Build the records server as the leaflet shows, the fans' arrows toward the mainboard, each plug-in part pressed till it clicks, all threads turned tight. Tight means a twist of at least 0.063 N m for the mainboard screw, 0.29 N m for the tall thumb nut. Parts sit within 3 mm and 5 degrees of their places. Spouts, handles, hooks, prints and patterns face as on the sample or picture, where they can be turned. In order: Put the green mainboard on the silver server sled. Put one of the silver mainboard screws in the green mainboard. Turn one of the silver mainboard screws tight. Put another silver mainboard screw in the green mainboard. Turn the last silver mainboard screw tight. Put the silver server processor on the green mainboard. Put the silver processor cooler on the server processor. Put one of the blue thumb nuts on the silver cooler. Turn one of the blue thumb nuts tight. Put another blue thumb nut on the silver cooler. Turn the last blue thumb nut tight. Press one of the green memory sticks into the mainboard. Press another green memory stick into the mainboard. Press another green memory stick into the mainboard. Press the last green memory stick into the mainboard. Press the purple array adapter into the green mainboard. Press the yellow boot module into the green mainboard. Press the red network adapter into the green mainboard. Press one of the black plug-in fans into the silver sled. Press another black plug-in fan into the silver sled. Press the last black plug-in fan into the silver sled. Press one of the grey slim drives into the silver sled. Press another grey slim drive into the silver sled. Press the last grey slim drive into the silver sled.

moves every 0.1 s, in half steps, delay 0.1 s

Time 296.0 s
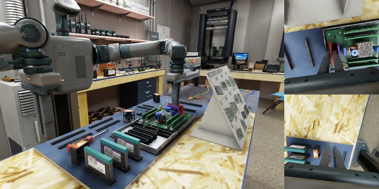C515 R431562358500600500419500559013e352510332 L541573451501600500442500419014e538495535

L494434514500506500500e494464511
L490412532500512500500
L478418566500518500500
L468442602500522500500
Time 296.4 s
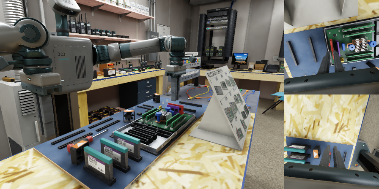C515 R431562358500600500419500559013e352510332 L540562454501600500438500421014e537490538

L459470627501526501500
L458486637501528501500e478512628
L455496640501530501500e470518630
L455500640501532501500e462520633
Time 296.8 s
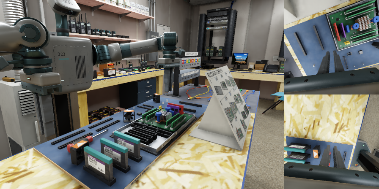C515 R431562358500600500419500559013e352510332 L532556477501600499426500433014e533490563

L453502641501532501500e453526635
L455502640501532501500
L456512633501530501500
L461524617501528501500
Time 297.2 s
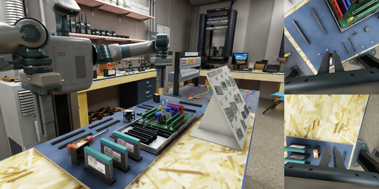C515 R431562358500600500419500559013e352510332 L525556498501600499416500446014e527493580

L472536583501526501500
L484536549501522501500
L493526521503514500500
hold
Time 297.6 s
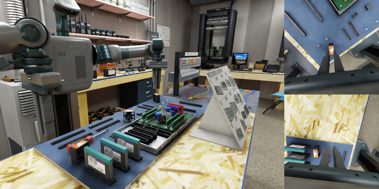C515 R431562358500600500419500559013e352510332 L521562511500600499408500460014e518501597

hold
hold
hold
L497498500
hold
